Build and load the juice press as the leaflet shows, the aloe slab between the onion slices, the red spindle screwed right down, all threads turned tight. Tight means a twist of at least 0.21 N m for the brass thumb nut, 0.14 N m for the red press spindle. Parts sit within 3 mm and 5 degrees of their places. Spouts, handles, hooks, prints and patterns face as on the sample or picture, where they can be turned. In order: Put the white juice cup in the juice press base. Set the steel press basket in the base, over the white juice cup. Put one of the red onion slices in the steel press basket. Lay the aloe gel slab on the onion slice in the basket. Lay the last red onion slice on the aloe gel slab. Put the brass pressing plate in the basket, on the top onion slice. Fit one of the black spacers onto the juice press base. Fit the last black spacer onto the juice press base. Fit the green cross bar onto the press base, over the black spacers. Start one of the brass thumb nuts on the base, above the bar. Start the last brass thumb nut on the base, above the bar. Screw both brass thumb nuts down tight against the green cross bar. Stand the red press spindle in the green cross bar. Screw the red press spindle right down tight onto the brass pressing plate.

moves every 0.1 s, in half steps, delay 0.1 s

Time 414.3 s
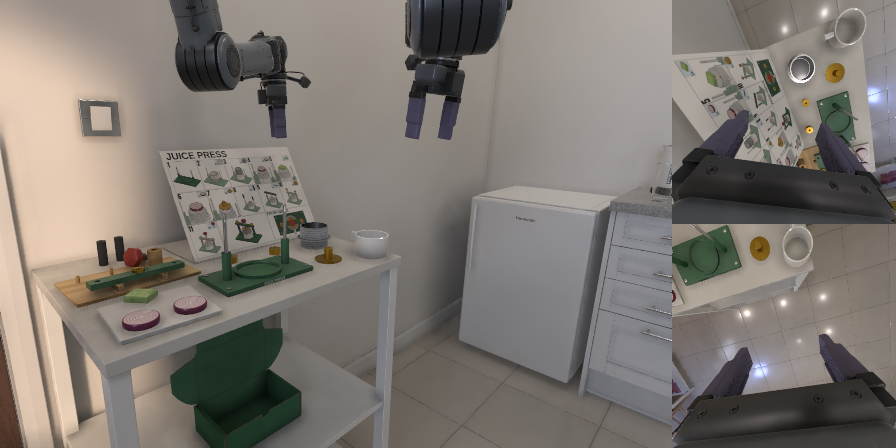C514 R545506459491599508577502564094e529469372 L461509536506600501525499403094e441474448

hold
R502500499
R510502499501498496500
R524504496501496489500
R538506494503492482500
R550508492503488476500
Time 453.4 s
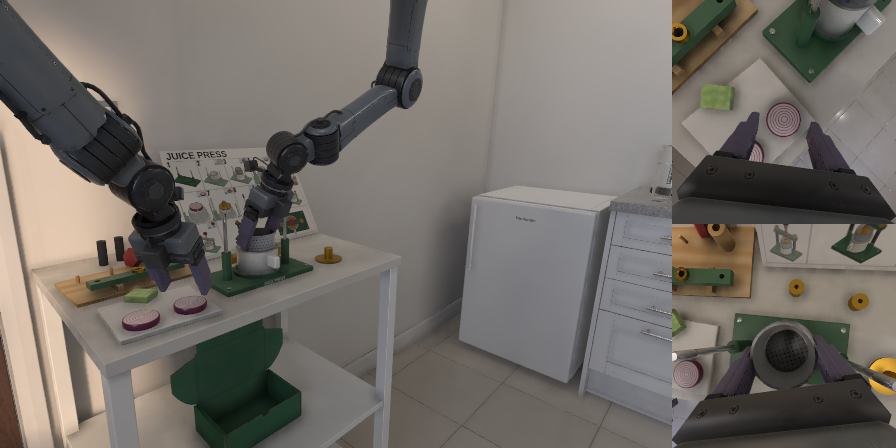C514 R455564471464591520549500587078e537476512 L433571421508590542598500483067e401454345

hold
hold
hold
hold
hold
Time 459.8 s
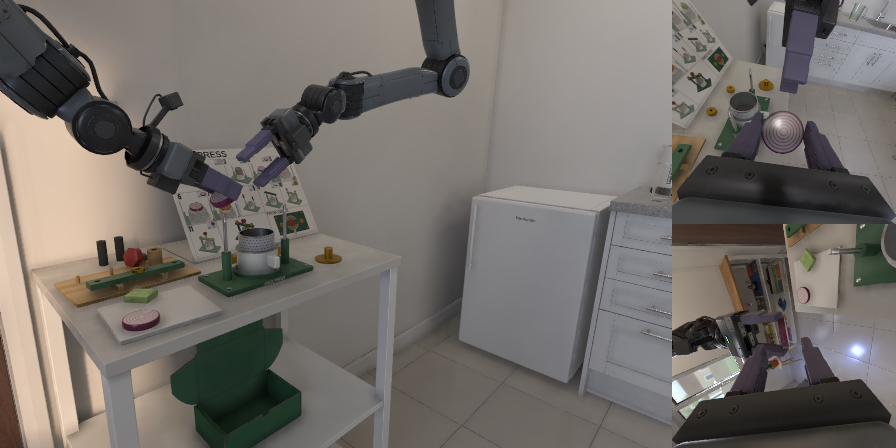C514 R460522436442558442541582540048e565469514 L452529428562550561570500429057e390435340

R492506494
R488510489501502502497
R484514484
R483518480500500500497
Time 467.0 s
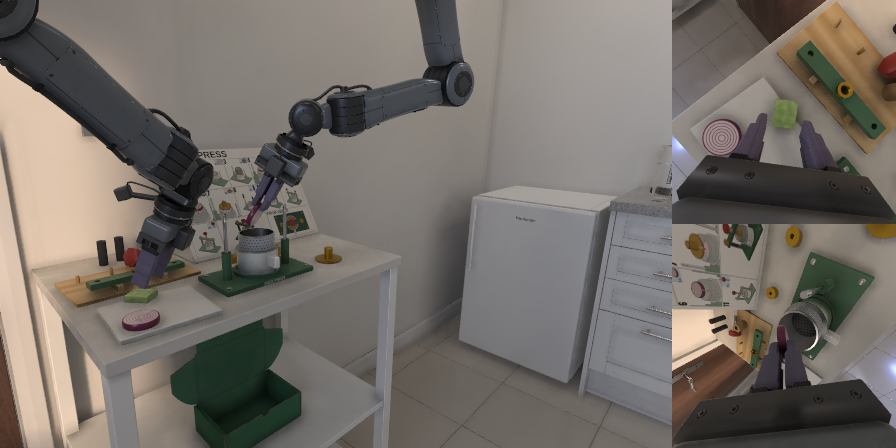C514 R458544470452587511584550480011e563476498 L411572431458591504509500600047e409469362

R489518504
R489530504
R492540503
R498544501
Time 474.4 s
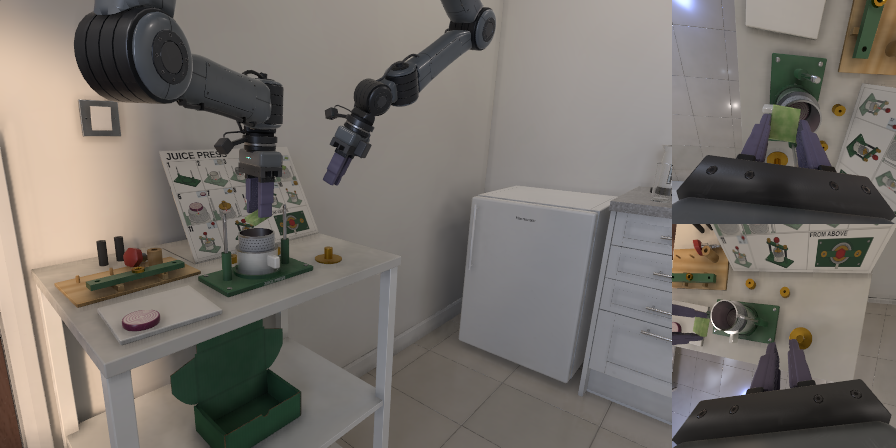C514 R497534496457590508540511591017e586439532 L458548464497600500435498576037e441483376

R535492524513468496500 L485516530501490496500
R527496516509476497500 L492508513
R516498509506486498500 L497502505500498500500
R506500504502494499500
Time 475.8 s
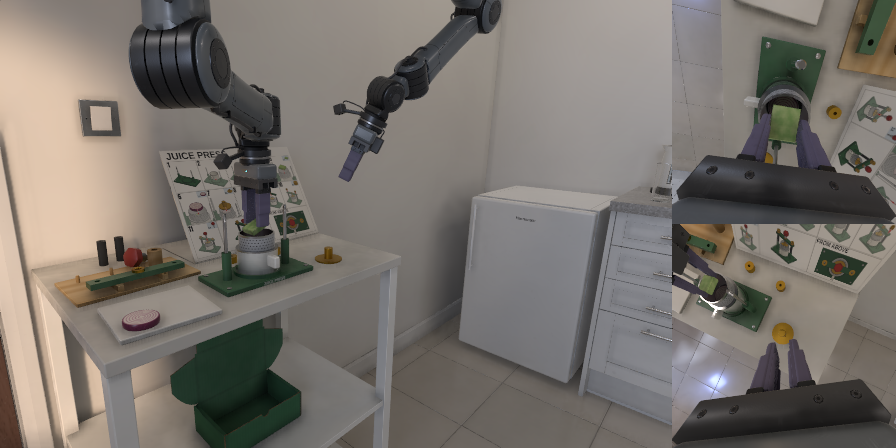C514 R505532501458591507518500598017e589428535 L456555470499600500429500571037e452484383

L500524500
L498528501
L498528501e522498508
L501526502
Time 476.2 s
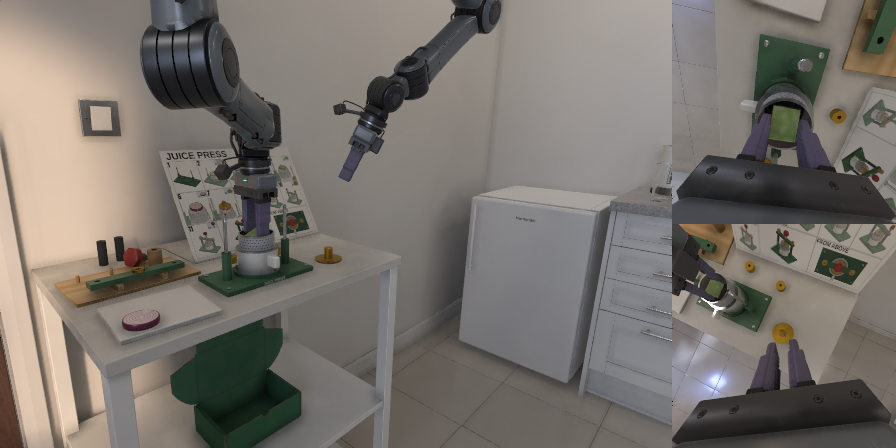C514 R505532501458591507518500598017e589428535 L456560470500600500429500571037e455484384

L502522499
L500516500
L500508500
hold
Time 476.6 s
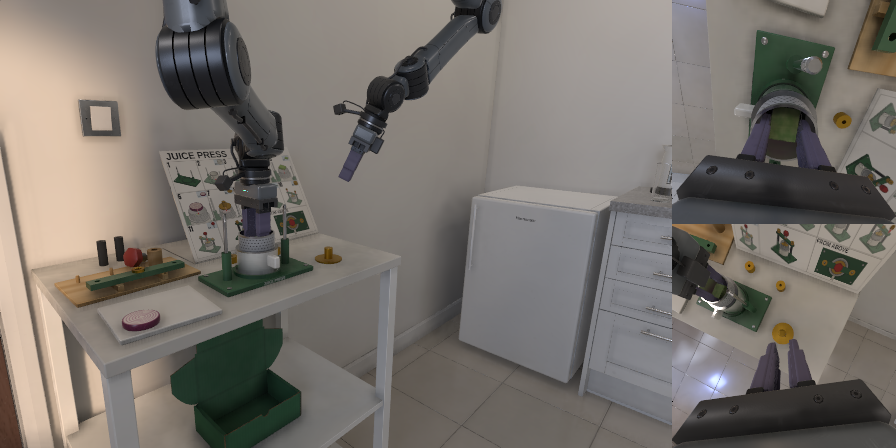C514 R505532501458591507518500598017e589428535 L456565470500600500429500571037e458483386

hold
L500500500500502500505
hold
hold
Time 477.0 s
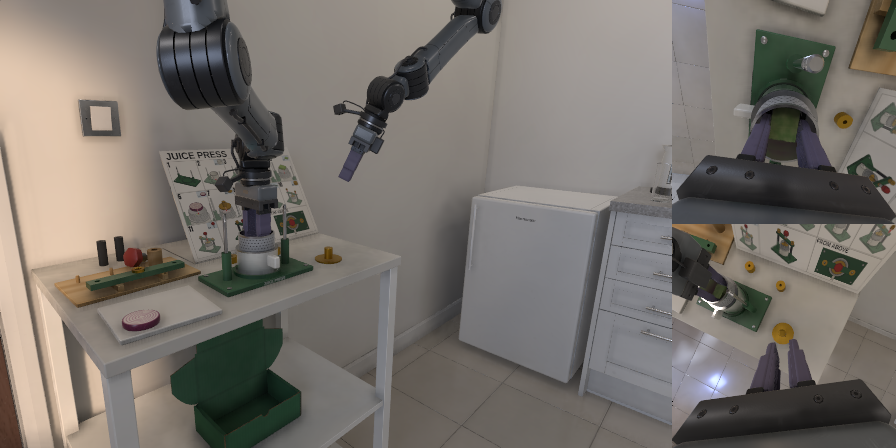C514 R505532501458591507518500598017e589428535 L456565470500600500430500571037e458483386

hold
hold
hold
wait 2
L500488500
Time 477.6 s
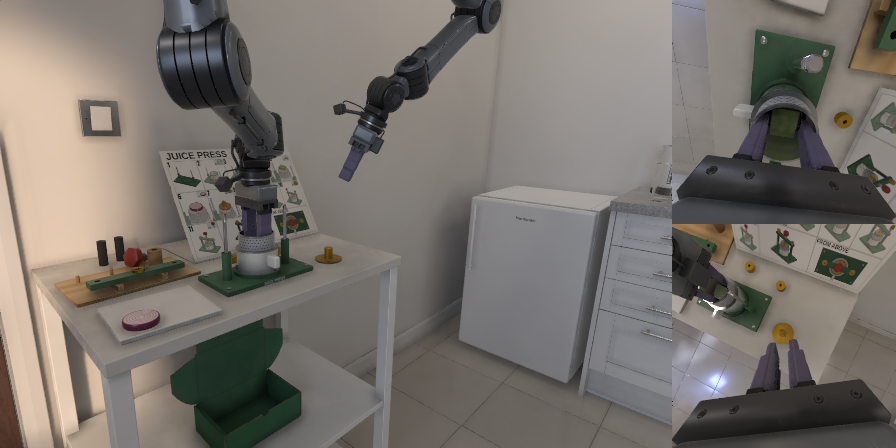C514 R505532501458591507518500598017e589428535 L456565470500600500430500571042e458483386

L500474500
L498458501
L499448498
L501448489502508499500
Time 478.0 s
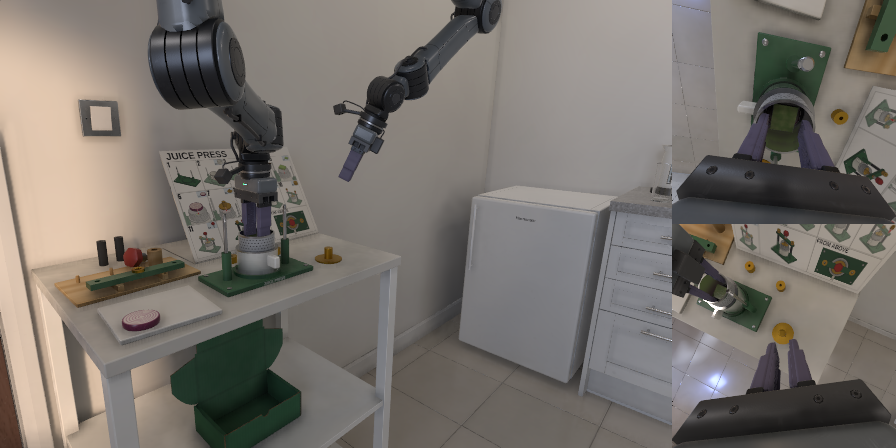C514 R505532501458591507518500598017e589428535 L456560471500600500430499571042e456484384

L504456475504520499525
L507472451506542500500
L508490434511560501500
L499502427511566501500
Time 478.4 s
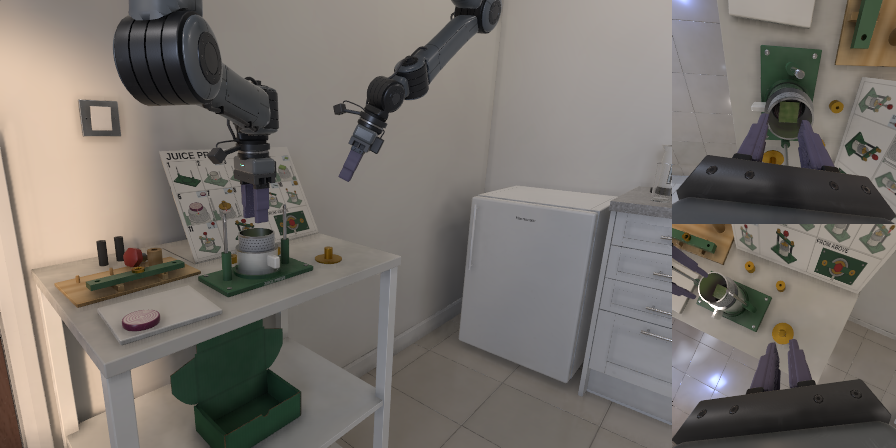C514 R505532502458591507518500598017e589428535 L456550465500600503443497582042e450483375

L489508428511568503500
R501498502502498499500 L474514435515570506500
L465522438515570506500e528466425
R500500500500500500500 L457526441513570508500e517468437
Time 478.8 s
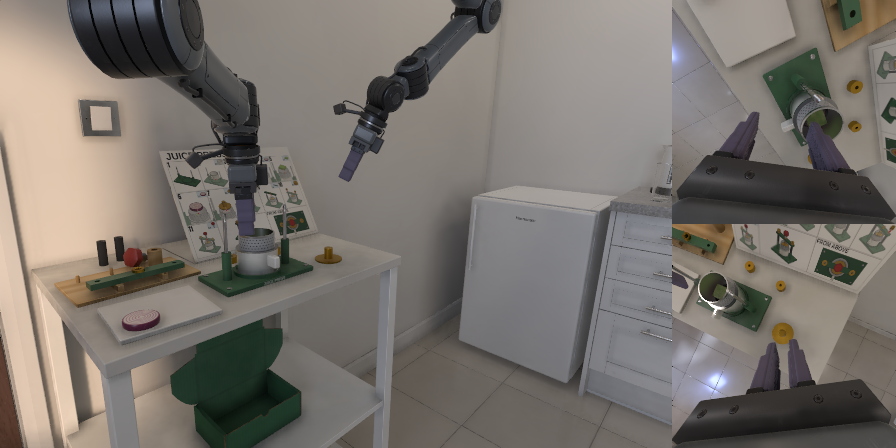C514 R505532501458591507518500598017e589428535 L454552449502599512492488599067e453477354

L453528442514570510500e490470444
L449526443515568512500e456470449
L449526443515568512500e431468451
L449528441515568514500e418462456
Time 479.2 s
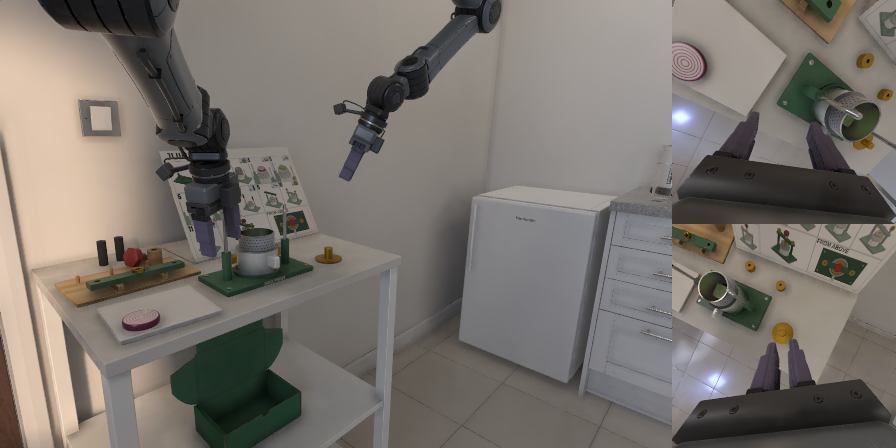C514 R505532501458591507518500598017e589428535 L444558437503598521544479587067e450470342

L449528441514568516500e415458461
L451526442515568518500e422456467
L451528442516566518500
L451528442517566520500
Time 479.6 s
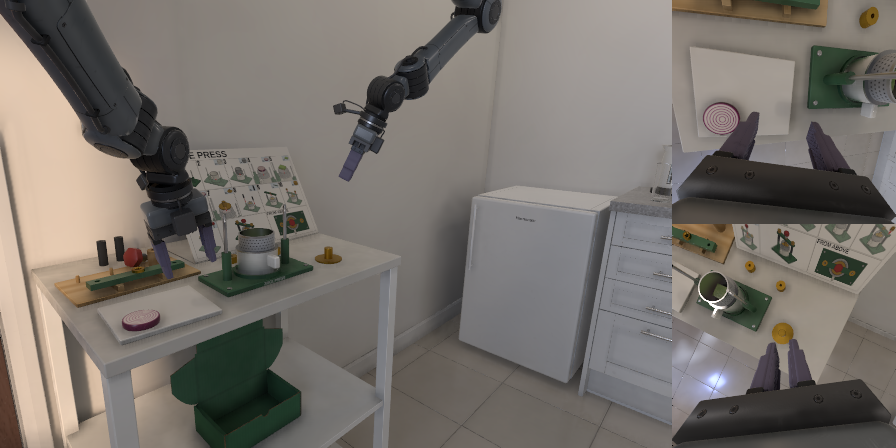C514 R505532501458591507518500598017e589428535 L433564424505595530584480551067e433461333

L450526445516564522500
L455524447516560522500
L461520452513554521500
L472514465509538516500
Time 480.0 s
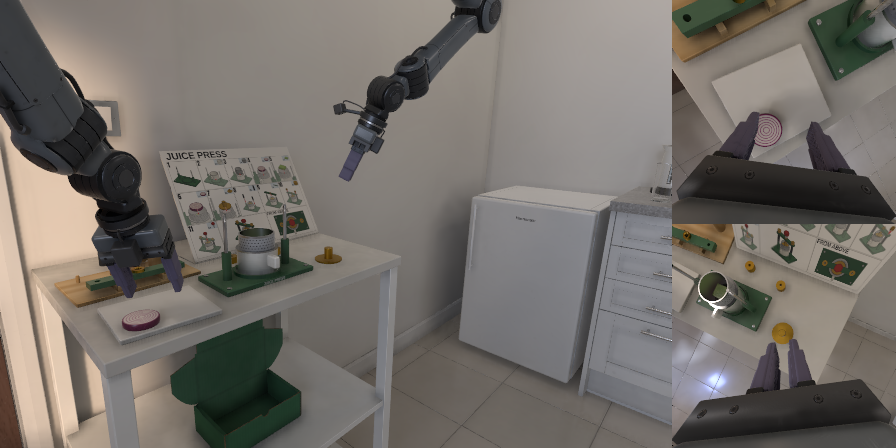C514 R505532501458591507518500598017e589428535 L422569412507592538600491503067e420452329

R500500500 L484510482507522508500
L493506492503510503500
L497502497501504502500
hold
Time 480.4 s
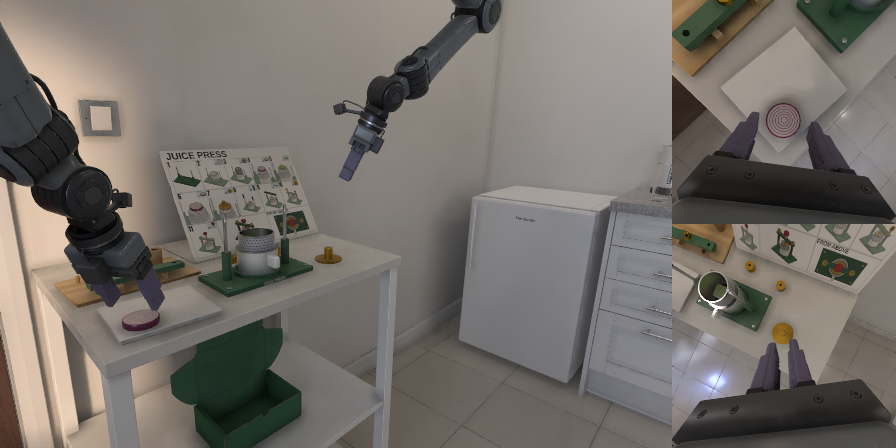C514 R505532501458591507518500598017e589428535 L418572406508590542598500483067e416450329

hold
L501510504
L503520509
L504528513
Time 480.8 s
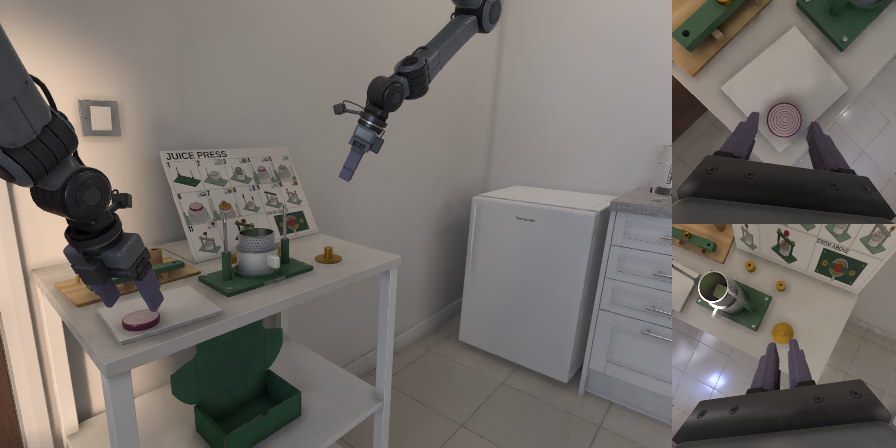C514 R505532501458591507518500598017e589428535 L418573406508590542598500482067e416450330

L503530514e499524523
L501526510e491518522
L501518508e492512515
L501510504498500501500
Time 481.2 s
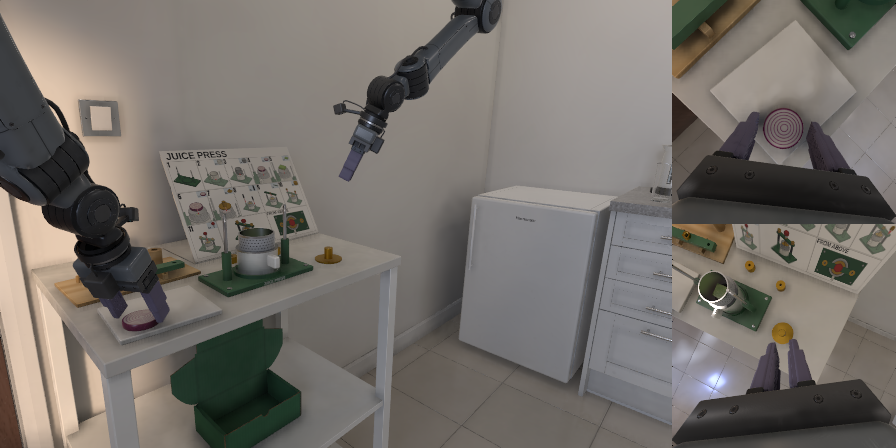C514 R505532501458591508518500598017e589428535 L418579409508590542598500482067e417455334

hold
hold
L500498500500500500497
hold
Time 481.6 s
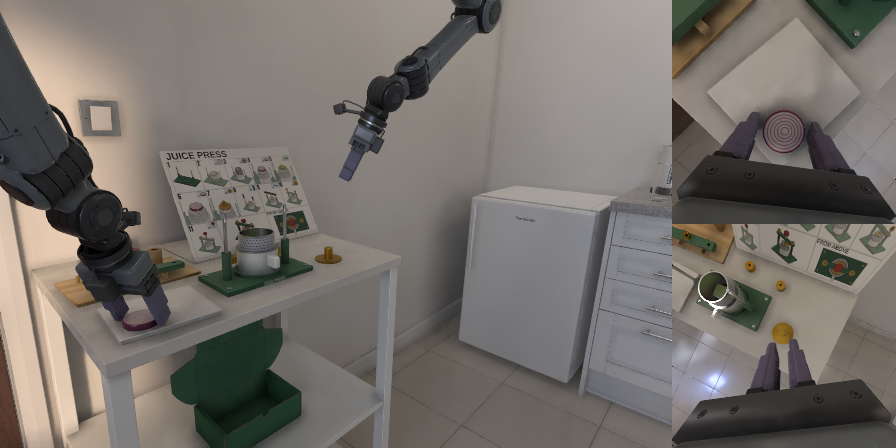C514 R505532501458591507518500598017e589428535 L418580410507591541598500482067e416456335

L500500500
hold
L500500500500500500497
L500500500
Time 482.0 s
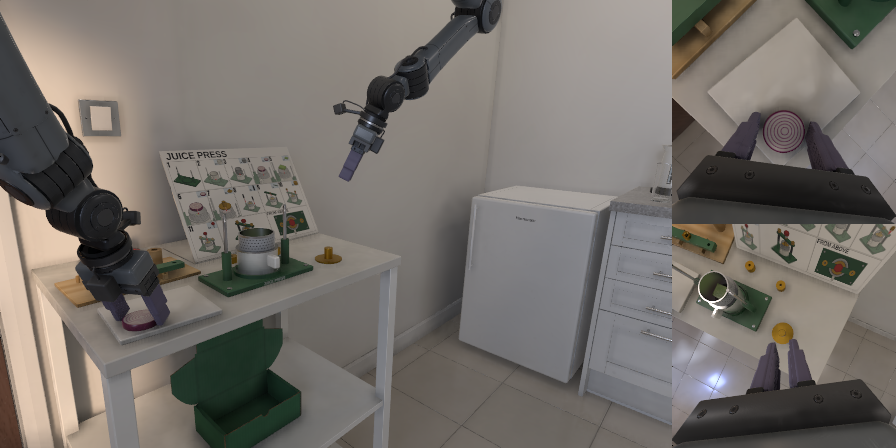C514 R505532501458591507518500598017e589428535 L418580410507591541598500482064e416456335

L500500500500500500497
hold
L500500500500500500497
hold
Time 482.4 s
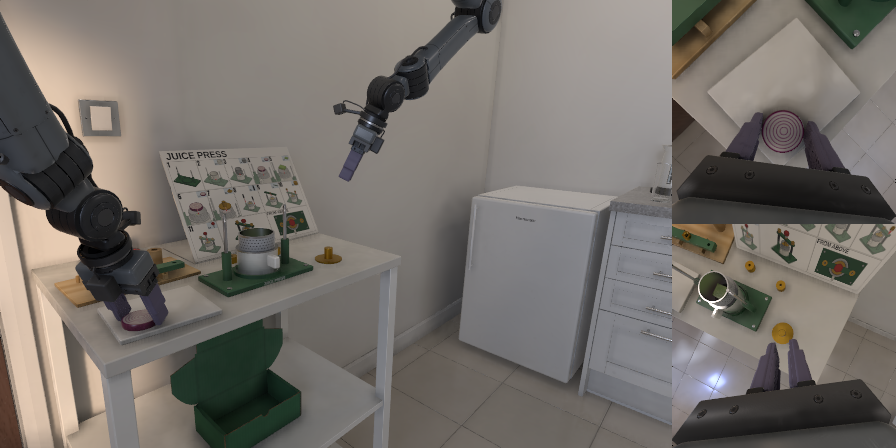C514 R505532501458591507518500598017e589428535 L418580410507591541598500482058e416456335

hold
L500500500500500500497
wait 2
R492498490496502501505 L500488500
R484496478491504503500 L502474499
R471494457482506504500 L508454504503504497500
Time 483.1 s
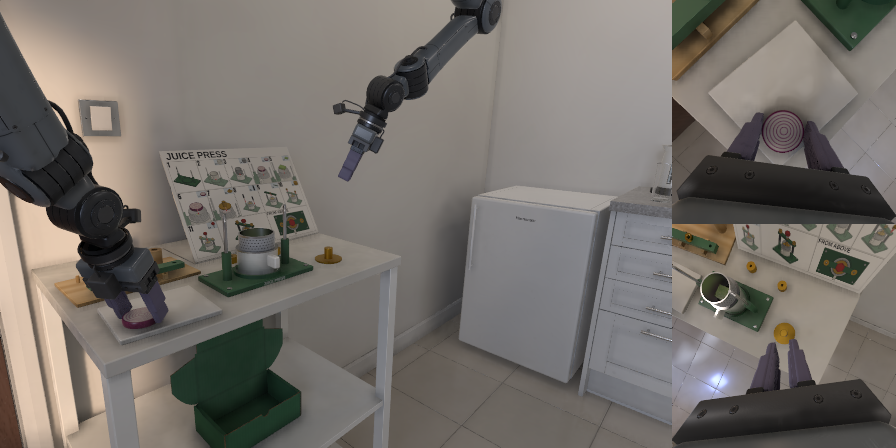C514 R504532500458591506519502598017e589429535 L419578410507591541598500482057e416455335

R459492440475510506500 L518440511508512493500
R446490427467512509500 L532436519511520490500
R444488420465514508500 L544440523515524487500
R443488418462514506500 L547440528518524485500
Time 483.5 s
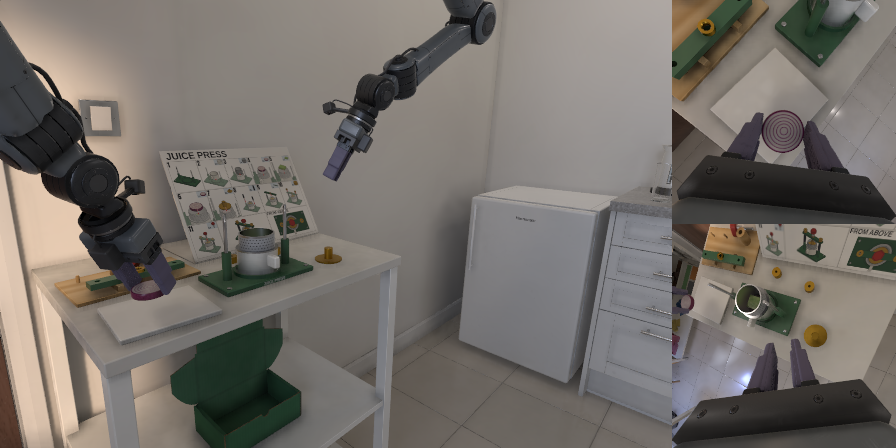C514 R494530486453588491526523594022e586435535 L424565413517587546596496472057e411448331

R442488416461512504500 L547440527520526485500
R443486418461512504500 L546440525520526485500
R443486418461512504500 L544440525521524487500
R444486415461512503500e457552485 L547440527523522488500
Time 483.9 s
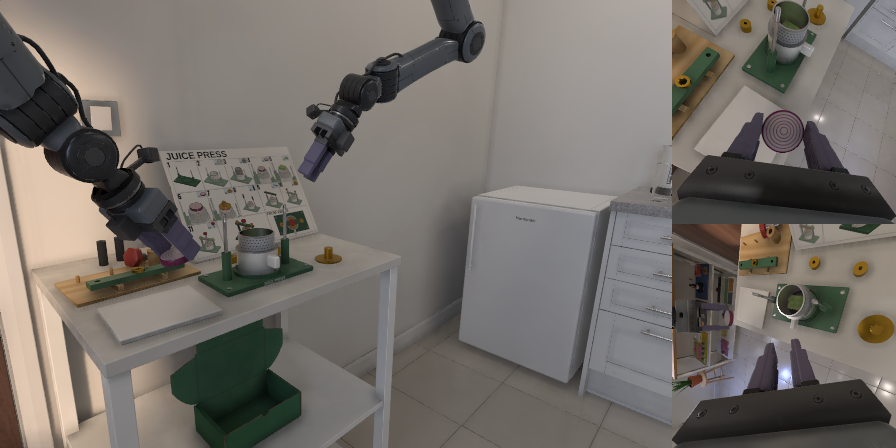C514 R482527468448580471533550580022e579446532 L434552419536577553588492453057e406443330

R442484416463510502500e454550482 L547440527523522488500
R443486418463510502500e456550475 L545440527525522487500
R444486420460510501500 L544440525525520487500
R449486424464508499500 L541444522524518490500e473490513
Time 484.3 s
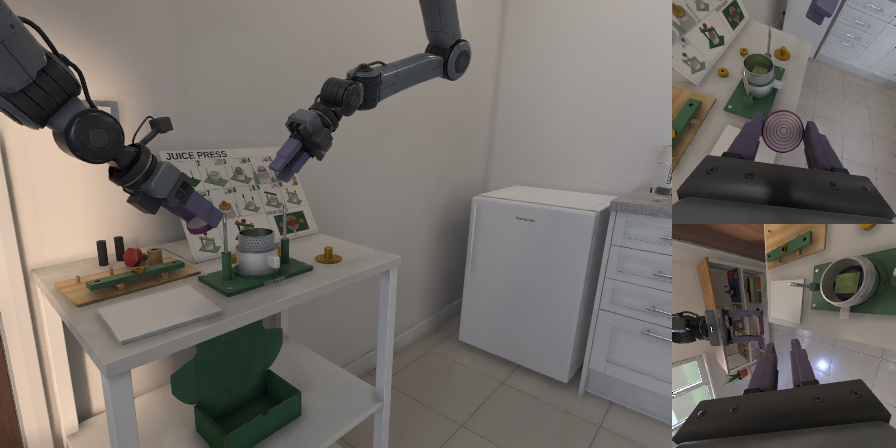C514 R469524449444569454538571559022e570457527 L444539424551563559578494438057e403441331

R455486435468506500500 L537448522522516491500e456482525
R468490454478504499500 L524464515516512492500e461484523
R481494475487502500500 L515478508511506496500e478490516
R492498488494500500500 L509490503506502498500e490496508
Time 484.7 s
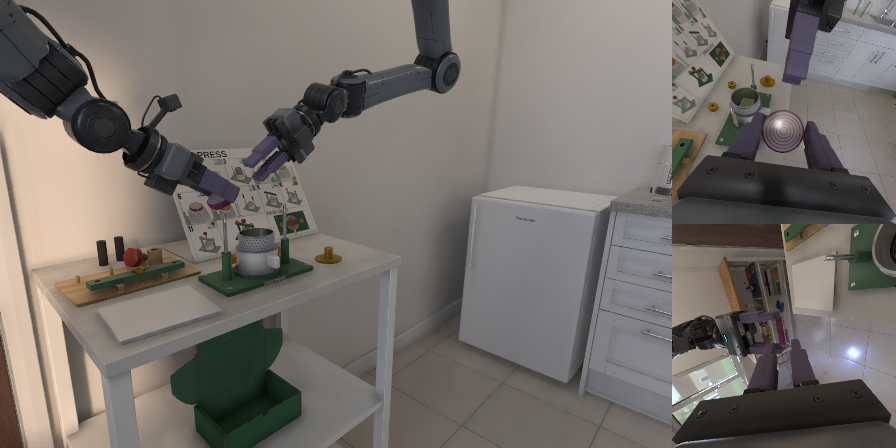C514 R460522437442559443541581542022e562466521 L451529428561551561571499430057e397438335

Le495498504
hold
hold
hold
hold
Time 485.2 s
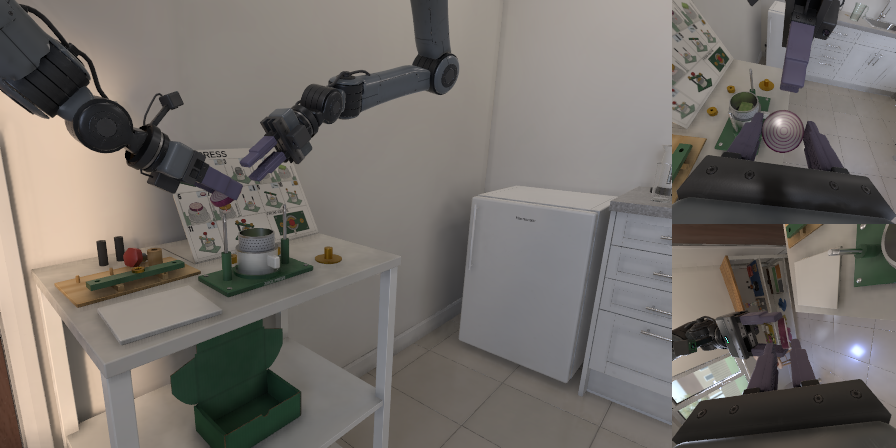C514 R460521436442558442541582541022e561467521 L452529428561550561571500429057e395437336

hold
R491506492500502500500
R482514483
R480518477
R480520479501500497500
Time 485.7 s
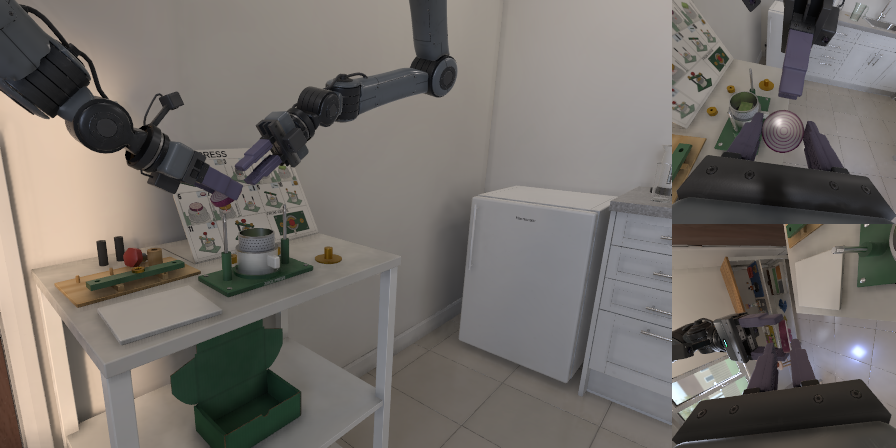C514 R457523434442557443541582540022e559469519 L452529428561550561571500429057e395437336

R484518482
R485514486
R491508492
hold
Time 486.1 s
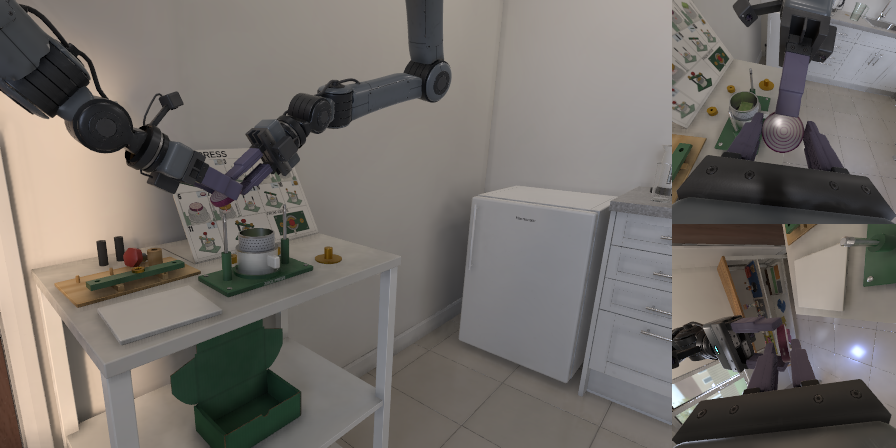C514 R454527430442558443542581541022e555472515 L452529428561550561571500429057e395437336

hold
R501500502500500500497
hold
R500500500
R500500500500500500497
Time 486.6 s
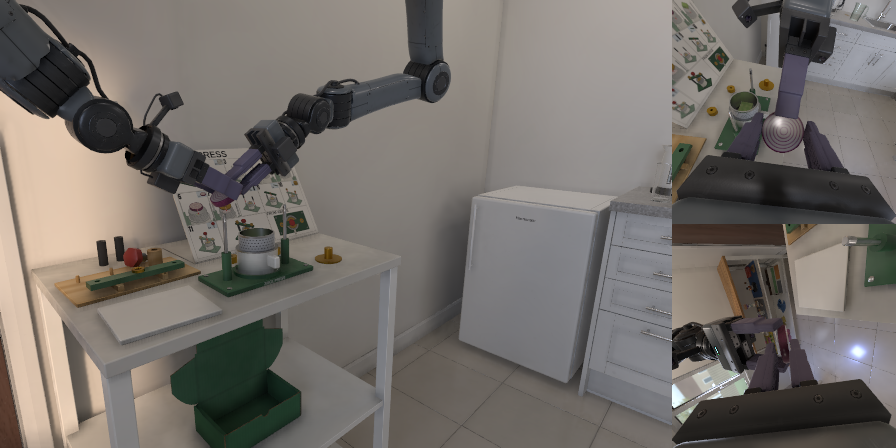C514 R454527430442558443542581541019e554472515 L452529428561550561571500429057e395437336

R500500500500500500497
R500500500500500500497
R500500500500500500497
R500500500500500500497
